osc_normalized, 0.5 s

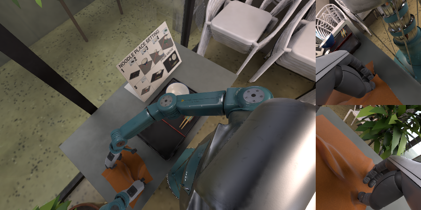R 490 154 814, 1 2 -100, 22 98 2, 22, tips 16 31 123, 21 68 125, 4 69 125. L 312 204 819, 0 0 -100, 25 97 0, 0, tips 14 -45 122, 21 -58 125, 4 -56 124. Base. Camera 222 61 1681, 23 -33 -91, -89 -46 -6

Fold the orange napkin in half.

[-0.004, -0.029, 0.003, 0.000, 0.000, 0.000, 1.00, 0.025, 0.237, -0.082, -0.005, -0.142, -0.048, 0.003, -0.059, -0.025, 0.000, 0.000, 0.000, 0.000, 0.000, 0.000, 1.00, 0.000, 0.000, 0.000, 0.000, 0.000, 0.000, 0.000, 0.000, 0.000, 0.000, 0.000, 0.000]
